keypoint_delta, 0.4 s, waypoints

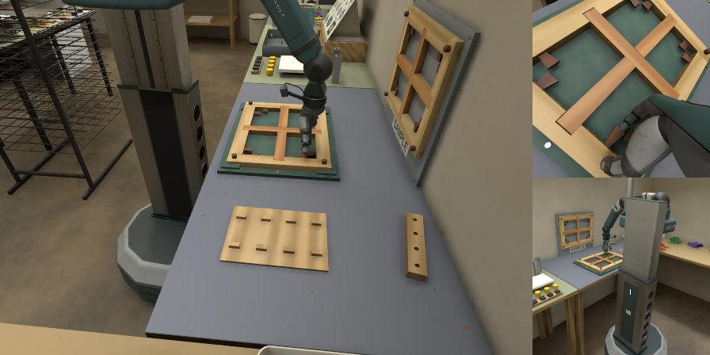R 118 521 798, -6 80 -60, 7 60 79, 30, tips 15 16 124, 14 80 125, 7 44 75. Base. Camera 1366, 1 62 79, 100 -1 0

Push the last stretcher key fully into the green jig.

R498501492502508511500491489t500500500i502490500m500500500 B500500500
